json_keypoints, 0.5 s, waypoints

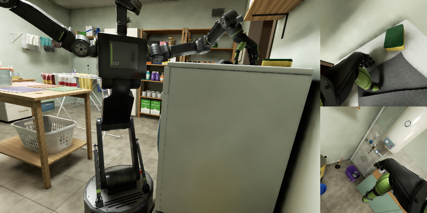R 335 -329 1435, 23 -7 -97, 91 -33 24, 96, tips 15 -12 123, 21 106 124, 4 106 125, -13 107 122, -28 104 102. L 491 507 1190, 0 0 -100, -53 -85 0, 66, tips 15 -6 124, 21 -87 125, 4 -87 125, -13 -87 122, -27 -90 109. Camera 1027 -208 1135, -87 43 -24, 43 90 6
{"right": {"points": [307.2, -320.0, 1551.2, 282.3, -309.7, 1420.7, 388.1, -347.8, 1449.1], "thumb": [15.0, -12.0, 123.1], "index": [21.1, 105.6, 124.2], "middle": [4.0, 106.3, 125.3], "ring": [-12.5, 106.7, 121.6], "little": [-28.1, 104.4, 102.2]}, "left": {"points": [490.9, 507.8, 1310.4, 468.5, 471.0, 1190.5, 513.9, 543.8, 1190.4], "thumb": [15.0, -6.0, 124.1], "index": [20.7, -86.8, 125.2], "middle": [4.0, -87.0, 125.3], "ring": [-12.8, -87.2, 122.0], "little": [-27.5, -90.0, 108.9]}}

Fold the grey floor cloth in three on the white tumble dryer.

{"right": {"points": [306.7, -320.2, 1551.3, 281.9, -310.0, 1420.7, 387.7, -348.1, 1449.2]}, "left": {"points": [490.0, 507.8, 1303.6, 467.6, 470.8, 1183.7, 513.2, 544.0, 1183.6], "thumb": [15.0, -6.4, 124.1], "index": [20.7, -87.0, 125.1], "middle": [4.1, -87.2, 125.3], "ring": [-12.7, -87.0, 121.8], "little": [-27.4, -90.2, 108.8]}}
